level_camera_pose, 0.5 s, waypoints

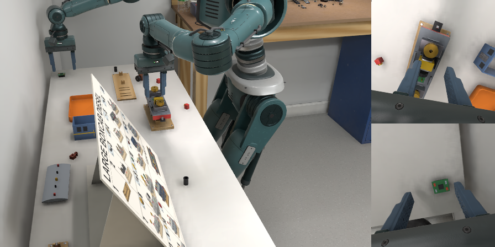R -482 597 1503, 0 100 0, -97 0 -24, 67. L -93 527 1127, -1 100 0, -94 -1 -34, 39. Base. Camera 1485, 0 49 87, 100 0 0
R380649626500600500403500476067 L477632532499600500406499466039 B500500500

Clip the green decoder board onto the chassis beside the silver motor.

R380655626500600500403500476014 L455635512490599502475499403036
